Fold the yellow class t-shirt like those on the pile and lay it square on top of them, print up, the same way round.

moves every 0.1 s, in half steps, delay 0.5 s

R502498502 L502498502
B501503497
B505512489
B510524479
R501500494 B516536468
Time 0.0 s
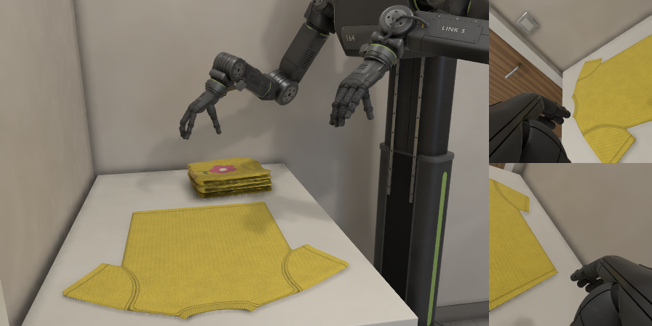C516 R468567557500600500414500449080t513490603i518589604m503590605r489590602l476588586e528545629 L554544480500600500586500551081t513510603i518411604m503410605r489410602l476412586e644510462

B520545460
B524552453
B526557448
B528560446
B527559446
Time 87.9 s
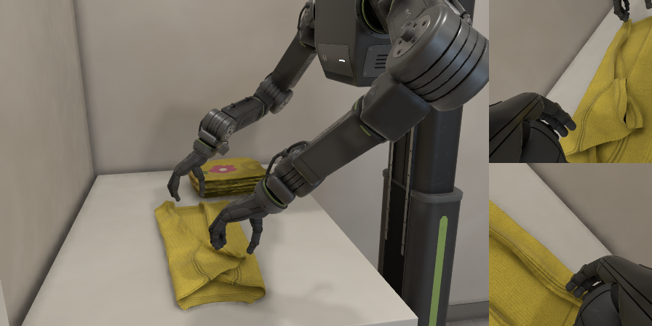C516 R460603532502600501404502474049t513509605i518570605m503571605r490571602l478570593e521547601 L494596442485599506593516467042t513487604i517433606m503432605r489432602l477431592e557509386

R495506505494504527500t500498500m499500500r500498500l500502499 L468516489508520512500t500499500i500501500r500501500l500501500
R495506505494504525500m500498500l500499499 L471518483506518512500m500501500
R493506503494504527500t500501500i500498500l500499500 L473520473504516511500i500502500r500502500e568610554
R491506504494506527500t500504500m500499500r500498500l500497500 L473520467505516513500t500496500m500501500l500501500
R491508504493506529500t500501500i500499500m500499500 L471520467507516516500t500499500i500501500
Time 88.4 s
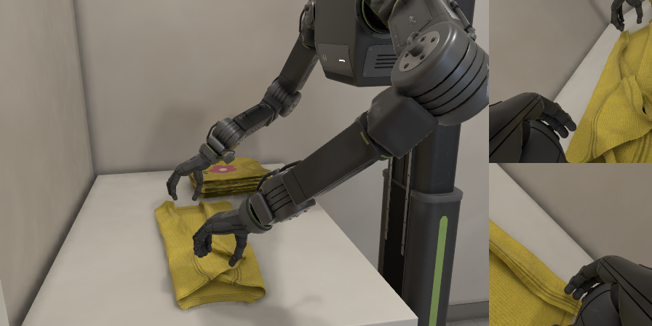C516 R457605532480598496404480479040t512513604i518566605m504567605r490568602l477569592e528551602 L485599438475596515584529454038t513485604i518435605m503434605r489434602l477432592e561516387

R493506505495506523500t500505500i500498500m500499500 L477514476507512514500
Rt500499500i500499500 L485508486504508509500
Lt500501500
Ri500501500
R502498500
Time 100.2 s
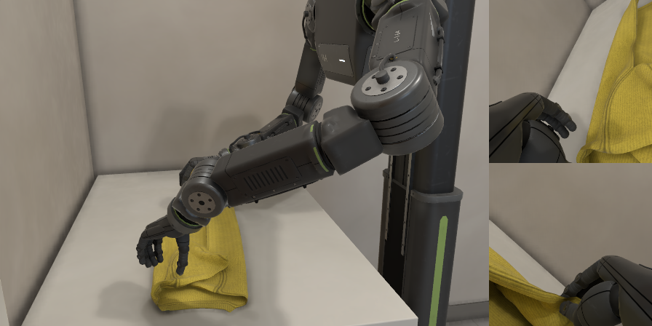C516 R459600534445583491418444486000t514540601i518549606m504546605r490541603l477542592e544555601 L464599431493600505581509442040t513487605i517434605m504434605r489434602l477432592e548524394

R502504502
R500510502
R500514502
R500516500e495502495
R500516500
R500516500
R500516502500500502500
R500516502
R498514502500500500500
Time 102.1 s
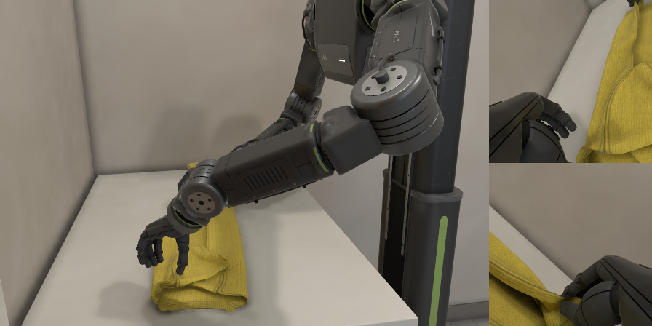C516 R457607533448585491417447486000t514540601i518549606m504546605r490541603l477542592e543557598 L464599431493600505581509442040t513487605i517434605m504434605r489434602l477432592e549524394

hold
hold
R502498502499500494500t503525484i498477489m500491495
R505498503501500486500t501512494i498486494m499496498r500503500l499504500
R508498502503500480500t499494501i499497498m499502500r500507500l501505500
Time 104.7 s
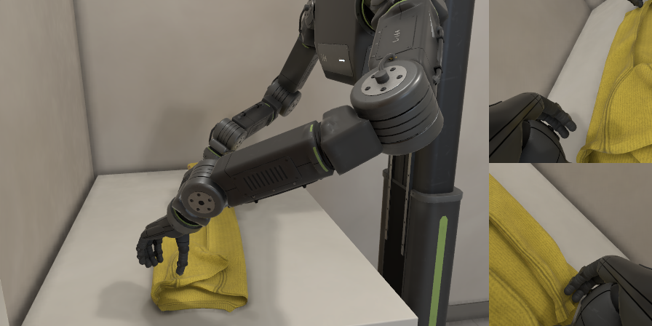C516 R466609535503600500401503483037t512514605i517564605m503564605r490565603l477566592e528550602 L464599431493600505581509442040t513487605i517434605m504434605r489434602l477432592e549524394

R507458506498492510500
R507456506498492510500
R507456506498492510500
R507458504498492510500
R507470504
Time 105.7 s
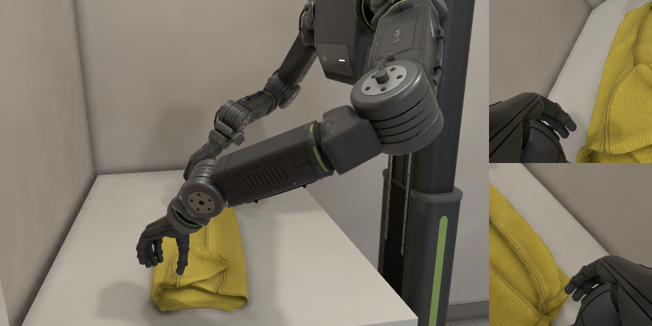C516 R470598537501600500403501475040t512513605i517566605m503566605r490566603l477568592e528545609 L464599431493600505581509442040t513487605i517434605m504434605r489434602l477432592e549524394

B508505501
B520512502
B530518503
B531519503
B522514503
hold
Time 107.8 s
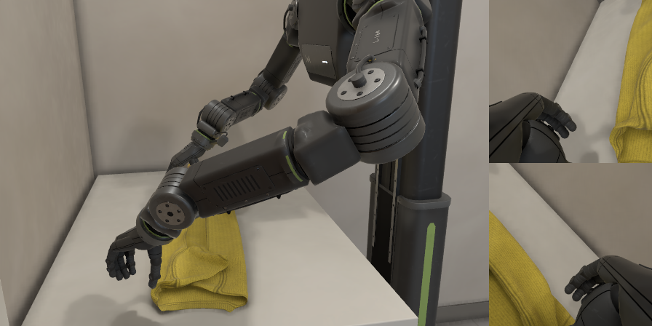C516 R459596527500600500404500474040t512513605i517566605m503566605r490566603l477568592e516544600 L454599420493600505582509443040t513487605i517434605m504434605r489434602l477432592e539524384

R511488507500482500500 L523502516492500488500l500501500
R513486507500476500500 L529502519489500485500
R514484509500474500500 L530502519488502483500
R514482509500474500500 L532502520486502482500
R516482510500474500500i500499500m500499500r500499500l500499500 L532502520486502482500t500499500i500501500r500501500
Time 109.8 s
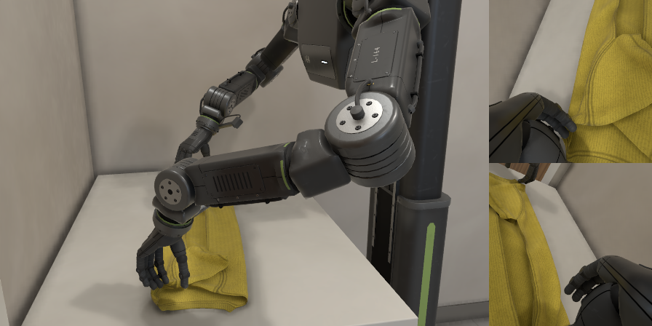C516 R467588531500600500428500430039t512514605i517565605m503565605r490566603l477567592e514527613 L466605427520597486579476444039t513487605i517435605m504434605r489435602l477433592e539534390

R523492505500470500500t500501500m500499500r500499500l500499500 L496512499
R521492505500470500500 L498508500
R521494505498470500500
R521494505498470500500
R521494505498470500500 L500496500502502502500
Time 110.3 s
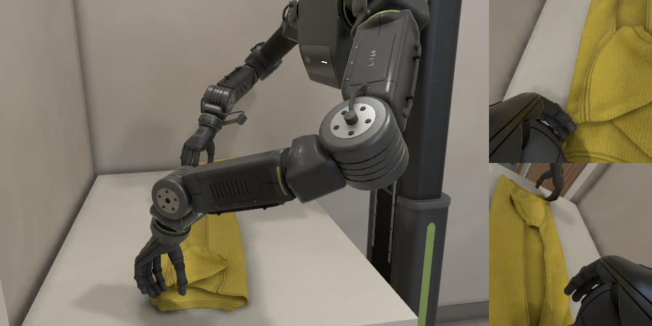C516 R470587532500600500444500417038t512514605i517564605m503565605r490566603l477567592e514522616 L465609427520597486579476444039t513487605i517435605m504434605r489435602l477433592e538536392

R523494505500472500500 L500484500503506503500
R523494505500472500500 L500470500505508505500
R523494505500470500500 L500462500506510508500
R521494505500470500500i500499500r500499499 L500458500508512510500
R521494505500470500500 L500458500508512510500
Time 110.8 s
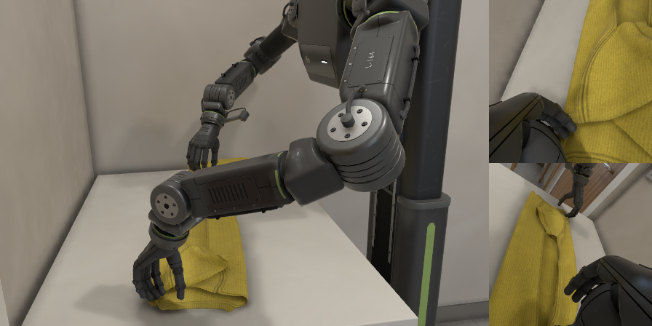C516 R475586533500600500464500407037t512514605i517564605m503564605r490565603l477566592e513517618 L464611427520597486579476444039t513487605i517435605m504435605r489435602l477433592e538536393

R523494505500470500500 L500458500508514510500
R523492505500470500500 L500458498508514508500
R523492505500470500500t500501500m500499500l500499500 L500458500508514508500
R523494505500470500500 L500458500508512508500
R519494504500474500500 L500462500506512508500
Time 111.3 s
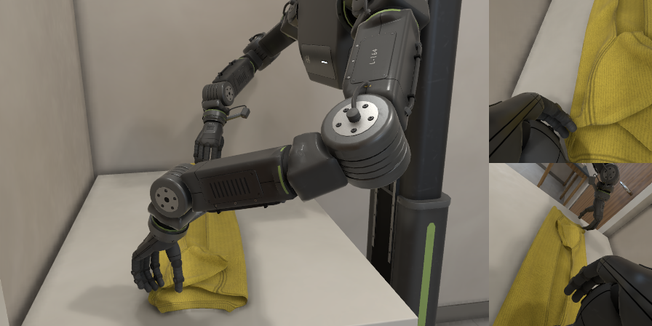C516 R479585534500600500482500402037t512514605i517564605m503564605r490564602l477566592e512515619 L464605427515598488577481439039t513487605i517435605m504435605r489435602l477433592e539534390

R514496503500482500500 L500474500
hold
hold
L502496500
hold
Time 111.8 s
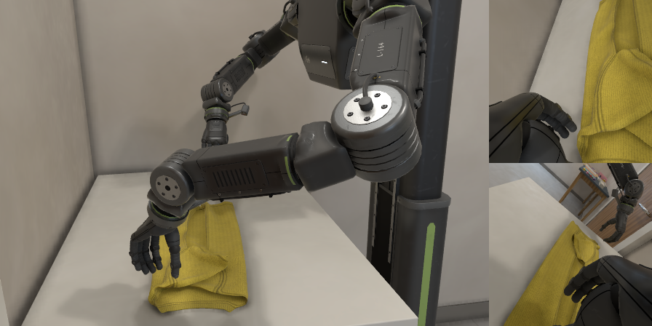C516 R483584535500600500502500400036t513515605i517563605m503563605r490564602l477566592e512513619 L463597427508599493572489431039t513487605i517435605m504435605r489435602l477433592e541530387

hold
L500496510502502500500t500498500i500501500m500501500r500502500l500502500
L495492523502504500500t500492499i500504499m500502499
L492488537502508500500t500497500i500502500m500501500
L487486548500510502500t500501500m500501500
L485484558500512502500t500503500i500499500
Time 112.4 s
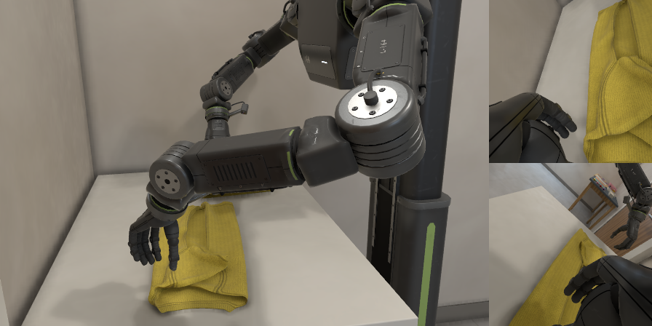C516 R484583535500600500508500400035t513515605i517563605m503563605r490564602l477565592e512513619 L463595427506600494570491429039t513487605i517435605m504435605r489435602l477433592e542529386

L482482568502514502500m500501500
L483480576502516500500
L481478584502518500500
L481478592502520500500e446512537
L479476600504520501500
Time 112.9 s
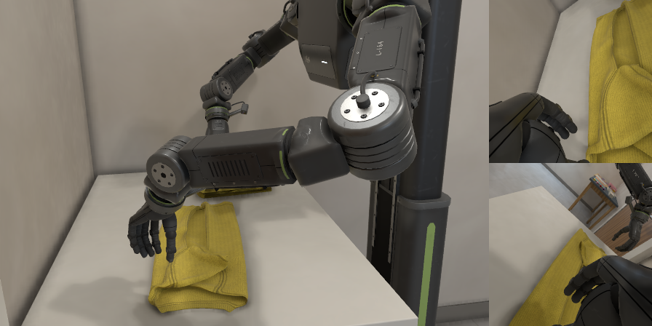C516 R484583535500600500508500400035t513515605i517563605m503563605r490564602l477565592e512513619 L461593434505600494566492426035t513484604i517437605m504436605r489436602l477435592e538531388

L480476606504522501500
L481478611504522501500
L482480615503524503500
L483482619503526503500
L484482622503526503500
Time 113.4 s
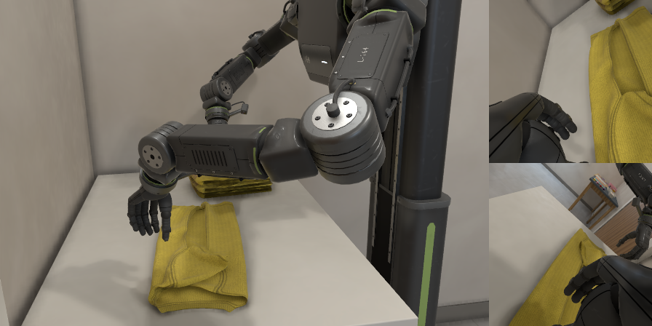C516 R484583535500600500508500400035t513515605i517563605m503563605r490564602l477565592e512513619 L457589448505600494558493419035t513485604i517437605m504437605r489436602l477435592e532534393

L488484624504526501500
L490486625503526503500
L492488623503526503500
L495490622503524503500
L495492620503524503500
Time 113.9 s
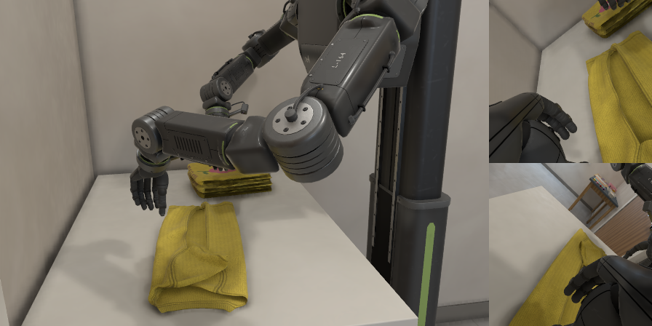C516 R484583535500600500508500400035t513515605i517563605m503563605r490564602l477565592e512513619 L453586470503600496545495411035t513485604i517437605m504437605r489436602l477435592e520537404

L498496615504524501500
L499496611504522501500
L503498605502522500500
L504500599502520502500
L504500591502518502500
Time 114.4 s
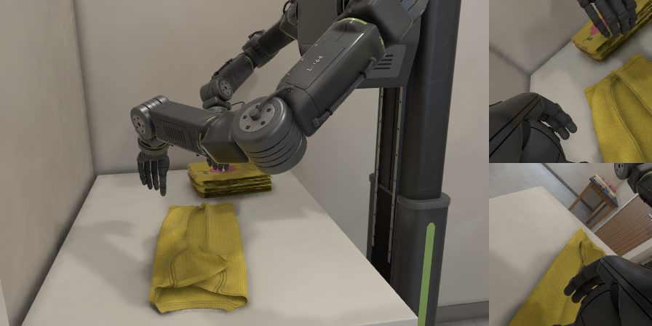C516 R484583535500600500508500400035t513515605i517563605m503563605r490564602l477565592e512513619 L451584494502600498529497404035t513485604i517437605m504437605r489436602l477435592e509538419

L506502583503516503500
L506502573503514503500e478480561
L506502565503514503500e476474552
L506502553502512502500e476470544
L505502542502510500500e483476539
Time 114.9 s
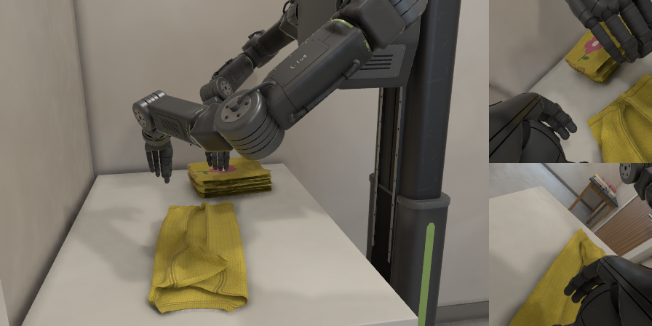C516 R484583535500600500508500400035t513515605i517563605m503563605r490564602l477565592e512513619 L450584516501600499513499401035t513485604i517437605m504437605r489436602l477435592e501537440

L504500528
hold
L503498505
hold
hold
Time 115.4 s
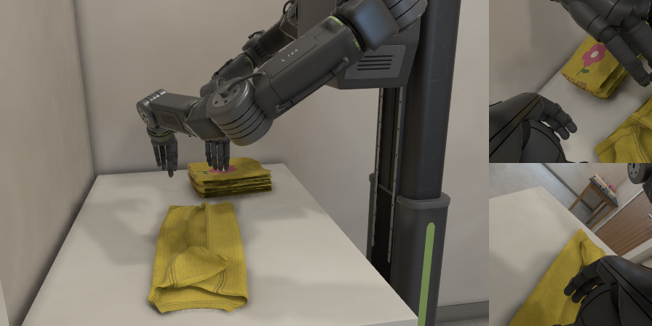C516 R484583535500600500508500400035t513515605i517563605m503563605r490564602l477565592e512513619 L451585528500600500505500400035t513485604i517437605m504437605r489436602l477435592e498534448

hold
hold
hold
L503498497
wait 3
R502500498
R502508498e496508499 L502508498e500508502
R502524498e496524499 L502524498e500524502
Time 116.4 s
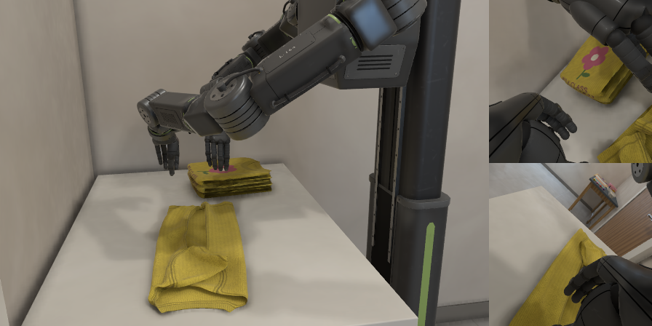C516 R484583535500600500508500400035t513515605i517563605m503563605r490564602l477565592e512513619 L451585531500600501503501400035t513485604i517437605m504437605r489436602l477435592e497532451

R502544498e496542499 L502544498e500542502
R502560498e498558498 L502560498e501556504
R502568498e498566498 L502568498e503562505
R502568498e498566498 L502568498e503564505
R502564498e498564498 L502564498e501562504
R502556498e500558500 L502554498e500558502
R502538498e500548502 L502538498e497548497
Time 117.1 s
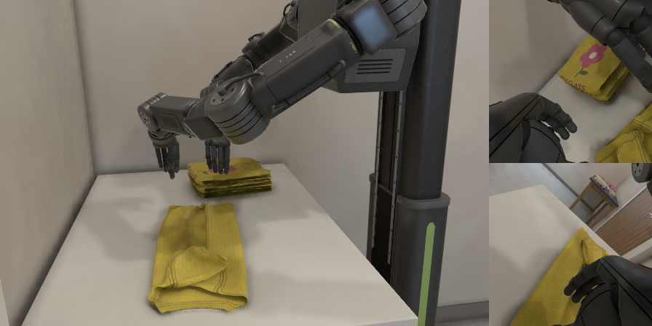C516 R484588535500600500508500400035t513515605i517563605m503563605r490564602l477565592e511518619 L451589531500600501503501400035t513485604i517437605m504437605r489436602l477435592e497537451

hold
hold
hold
hold
hold
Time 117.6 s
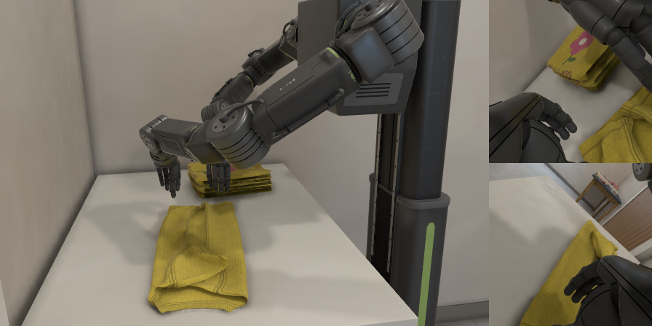C516 R484599535500600500508500400035t513515605i517563605m503563605r490564602l477565592e511528619 L451601531500600501503501400035t513485604i517437605m504437605r489436602l477435592e497547452

R502504498 L502504498
R502510498 L502508498e497494503
R503516497 L502512498e497492503
R503522497 L502516498e495492505
R503526497 L502520498e496494507
R505530497 L502524498e496496509
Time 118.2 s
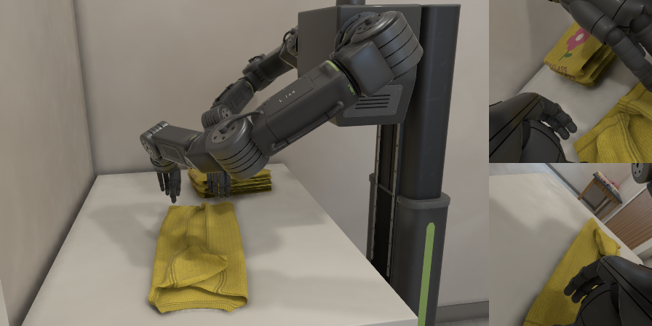C516 R484602535500600500508500400035t513515605i517563605m503563605r490564602l477565592e512532619 L451603531500600501503501400035t513485604i517437605m504437605r489436602l477435592e497551451

R505530497 L500524500e498496510
R505528497 L500522500498500502500e497496512
R503524497 L500520498e498494510
R503518497 L502514498e496494507
R503510497502500500500 L502510498e496494507
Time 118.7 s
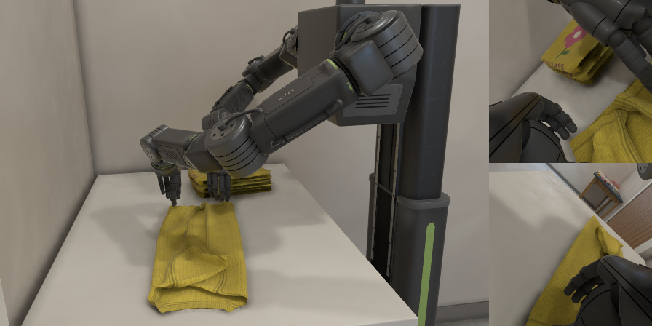C516 R484605535500600500508500400035t513515605i517563605m503563605r490564602l477565592e511533618 L451606531500600501503501400035t513485604i517437605m504437605r489436602l477435592e496550451

hold
R502502498
hold
hold
hold
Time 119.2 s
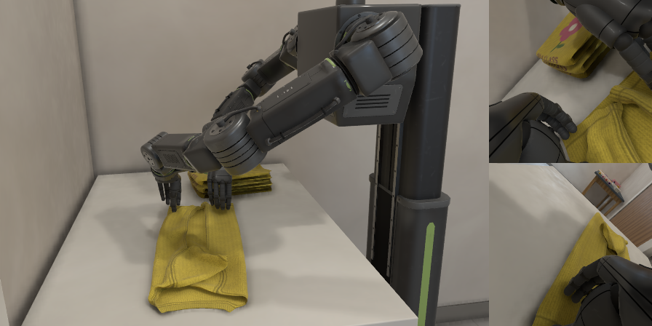C516 R484610535500600500508500400035t513515605i517563605m503563605r490564602l477565592e511536617 L451610531500600500503500400035t513485604i517437605m504437605r489436602l477435592e495549453

hold
hold
R503498497
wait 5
R502502498 L502502498
R502504498 L502504498
R502506498 L502506498
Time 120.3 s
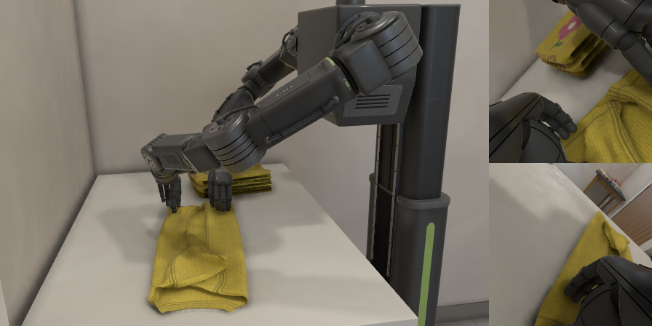C516 R485611534500600500508500400035t513515605i517563605m503563605r490564602l477565592e511537617 L451611531500600499503499400035t513485604i517437605m504437605r489436602l477435592e495549453

R500506498 L502506498
R500506498 L502506498
R502506498 L502506498
R502506498 L502506498
R502506498
hold
Lt500500501
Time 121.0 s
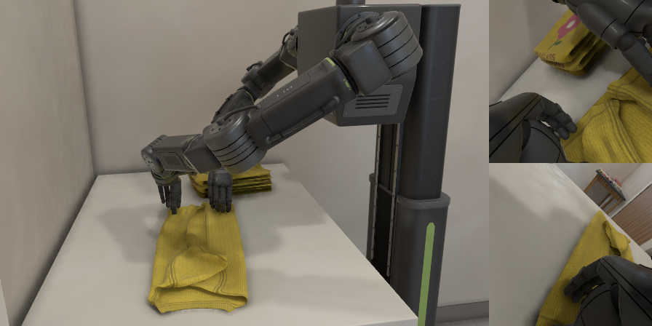C516 R485612534500600500508500400035t513515605i517563605m503563605r490564602l477565592e511537617 L451612531500600499503499400035t513485604i517437605m504437605r489436602l477435592e495549454

Rm500501500 Li501500501
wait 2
Rm501502500
Rt501501499i501501500m501502501 Lt501500500
hold
Rt500502500i501499500m500500501r500499500l500499500 Lt500499499i500501499m500501500r500502500
Rt500506500i500497500r500494500l500494500 L503504497i500502499m500502500l500502500
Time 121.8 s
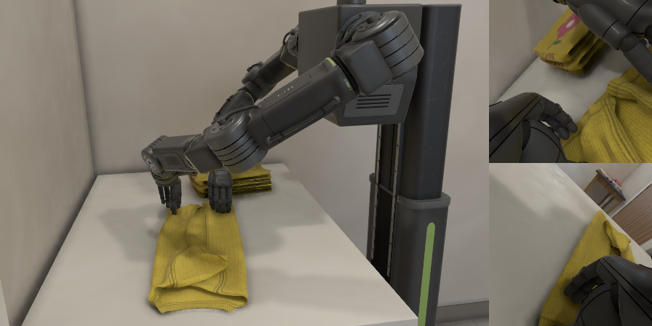C516 R485613534500600500508500400035t512515605i517563605m503563605r490564602l477565592e511538616 L451613531500600499503499400035t512484605i518437606m504437605r489436602l477435592e495549454

R502504498t501515498i499493499m500497500 L503504495t500498500i500503500l500500499
R503504497t502527492i499486497m500494498 L504504493t500496500i500502500r500505500l500505500
Rt504532487i499482495m500490498r500497500l500497500 L504504491t501484497i499508499m500503499l500505500
R501502496t503522490m500491498r500496500l500496500 L504504491t503471490i499515496m500508498r500505500l500506500
R501502496t501508498i500492498r500495500l500495500 L504504491t505464484i499520494m500511497r500503500l500504500
R501502496t500504500m500496500r500495501l501495500 L504502491t504473487i500516494m500510497r500504500l500505500
R503502495t500501500i500493499r500496500l501496500 L502500490t502488495i500511497m500507499r500505500l500505500
R503504495t500500501i500494499r500496500l500496500 L502502490t501493498i500511497r500505500l500505500
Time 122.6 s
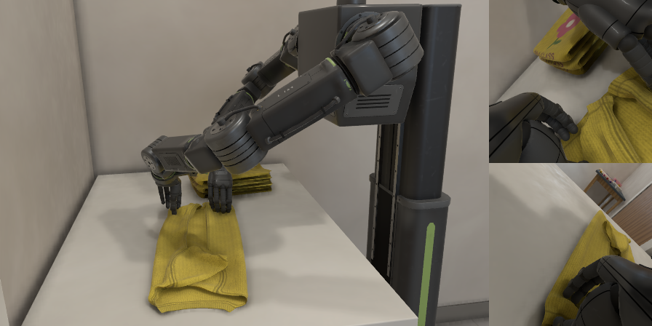C516 R485613534500600500508500400018t513528602i517557604m504560604r490558602l476560592e511538616 L451613531500600499503499400032t512483604i518439605m504439605r489439602l477436592e496549454

Rm500497500r500496500 Lt500496499i499511497m500502501r500505500l500504500
R501504494t500502500i500495499l500498500 L504504493t500497499i499511497r500505500l500505500
Rt500505499i500495499m500498500l500498500 L504504493t500499501i499509498
R501504494t501511495i500491497m500496499r500498500 L502504490
Rt501513494i500490497m500496499 L503506488t500497500i500510497m500502500r500502500l500502500
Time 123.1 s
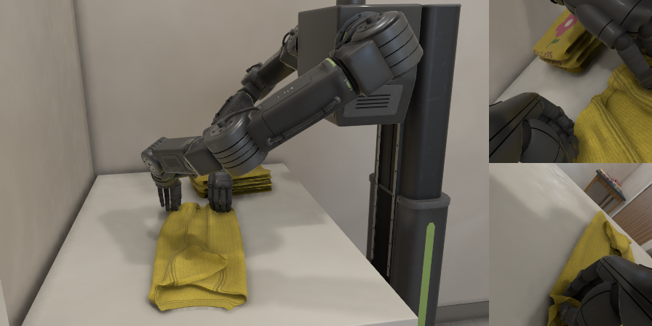C516 R485613533500600500508500400001t514538600i517551604m504553604r490552602l477553592e510538616 L451613529500600499503499400000t515457597i518448604m504451602r489447602l477445592e496550452

R503504495t502520490i499486495m500493498l500499500 L503506488t501492496i500513495m500504499
R503504495t503522488i499485494r500498500 L503506488t501490495i500515495r500502500l500502500
Rt503526485i499482492m500491497l500498500 L502504490t502485491i499518493m500505498
R501504494t504526484r500497500 L502504490t502482490i498520492m500505498
R501504494t504527483i500481491m500491496 L502504490t502480487i498521491m500505498r500501500l500501500
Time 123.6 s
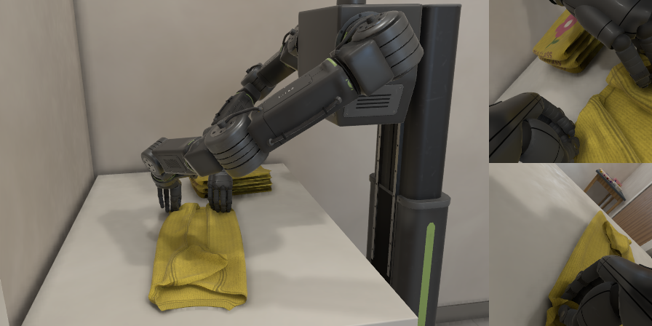C516 R485613533500600500508500400001t514537601i518549604m504551604r490549603l476550592e510539615 L451613528500600500503500400000t514458599i517449605m504452603r489453602l477451592e496550451

R501504494i501480491m501490496l501498500 L502506490t502480487r500501500l500501500
L502504492t504482489i495519492m501504499r500502500l500502500
Li498520490m501505498
Rt505528483i502479491r500499499 Li499520490m501507497r500502500l500502500
Li498515492m501507497r500502500l500502500
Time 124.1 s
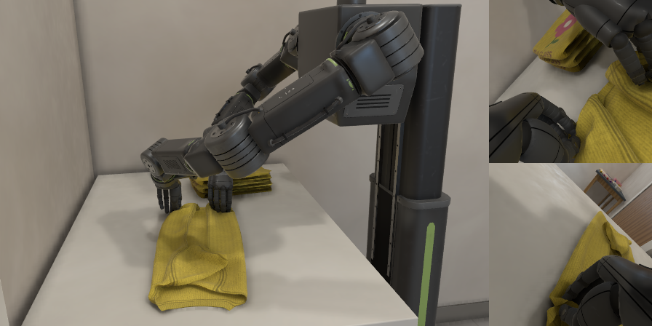C516 R485613532500600500508500400000t513537601i516550605m503550604r489546603l476548592e510539615 L451613527500600500503500400000t514456599i521451605m503457602r489455602l477453592e496550449

Rm500490496 L503502497t505486490m501507497
R502498498500500500500r500498500l500499500 L502498498t501514508i500497503m500500502r500504500l500504500
Rt504528482m500489495 Lt500513508i499498503m500501502r500504500
Ri498478490 Li499500502m500502502
Lt501509506i499503500m500504501
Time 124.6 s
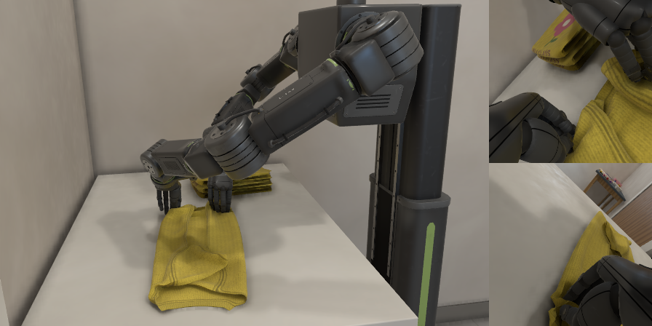C516 R485613531500600500508500400000t513537601i515550605m504549604r489545603l477546592e510539615 L451614526500600500503500400000t512450596i518459603m503456603r489457602l477455592e496550449

Rt504529482i498478490 Lt501507505i500505499m500505500l501501500
Rm500489495 Lt501506503
Rl500499500 Lt503493497i498512495m501507497
Rt504529481m500488495r500499500 Lt505478487i496519490m502511494
Ri499477489 Lt507469479i495524486m502513492
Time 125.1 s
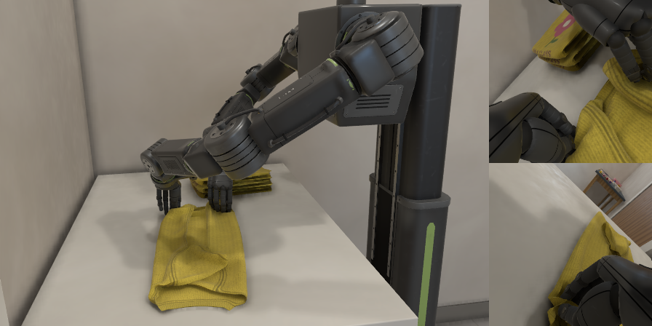C516 R485613531500600500508500400000t514537602i518550605m504549605r489544602l477545592e510539615 L451613526500600500503500400000t512453600i518457605m503457605r489461603l476460592e496550448

Li496523487
Rt504530481r500499499 Lt507473481m502510494
Lt507478484i496519489
Rr500499500 L500502500t505489492i497512493m500500499r500497500l499496500
Rl500499500 L501502504t503504502i499504499m499495502l500497500
